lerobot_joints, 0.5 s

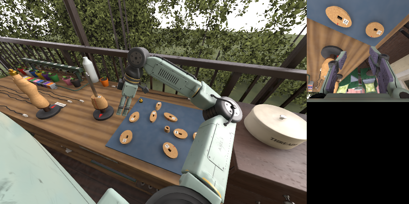R joints 9 93 -63 109 117 -94 -24, 462 365 149, -33 26 -91, -74 -67 8, 57. Torso joints 567. Base. Camera 228 44 505, 64 40 -66, 53 -85 0
{"j1.pos": 8.9, "j2.pos": 93.0, "j3.pos": -63.5, "j4.pos": 108.9, "j5.pos": 117.5, "j6.pos": -93.8, "j7.pos": -24.4, "grip.pos": 47, "t1.pos": 567.1, "forward.pos": 0.0, "left.pos": 0.0, "turn_left.pos": 0.0}

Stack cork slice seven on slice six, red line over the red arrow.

{"j1.pos": 27.0, "j2.pos": 101.8, "j3.pos": -66.2, "j4.pos": 121.4, "j5.pos": 127.4, "j6.pos": -102.5, "j7.pos": -63.3, "grip.pos": 47, "t1.pos": 567.8, "forward.pos": 0.2, "left.pos": 0.0, "turn_left.pos": 0.0}
